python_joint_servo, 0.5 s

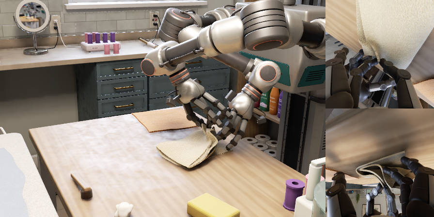R joints 95 -18 -112 117 64 -100 63, 396 133 34, 60 -14 -78, 26 97 2, 90, tips 0 -92 135, 23 56 146, 0 15 147, -23 46 147. L joints 104 16 -119 89 -64 95 -7, 439 124 71, -36 36 -86, 23 -86 -46, 0, tips 0 8 146, 23 -78 145, 0 -10 147, -23 -82 143. Torso joints 654. Base. Camera 1076 1087 506, -43 -84 -32, -89 45 1
right.servo_j([1.658, -0.320, -1.955, 2.045, 1.125, -1.754, 1.106])
right.gripper.move(0.090)
right.move_thumb(0.000, -0.092, 0.135)
right.move_index(0.023, 0.056, 0.146)
right.move_middle(0.000, 0.015, 0.147)
right.move_ring(-0.023, 0.046, 0.147)
left.servo_j([1.821, 0.276, -2.083, 1.549, -1.110, 1.655, -0.131])
left.gripper.move(0.000)
left.move_thumb(0.000, 0.008, 0.146)
left.move_index(0.023, -0.078, 0.145)
left.move_middle(0.000, -0.010, 0.147)
left.move_ring(-0.023, -0.082, 0.143)
torso.move(0.654)
base.move(0.000, 0.000, 0.000)

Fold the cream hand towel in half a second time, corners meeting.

right.servo_j([1.656, -0.322, -1.958, 2.041, 1.125, -1.753, 1.105])
right.gripper.move(0.089)
left.servo_j([1.821, 0.276, -2.083, 1.550, -1.109, 1.653, -0.127])
left.gripper.move(0.001)
left.move_thumb(0.000, -0.009, 0.137)
left.move_index(0.023, -0.074, 0.147)
left.move_middle(0.000, 0.015, 0.134)
left.move_ring(-0.023, -0.077, 0.146)
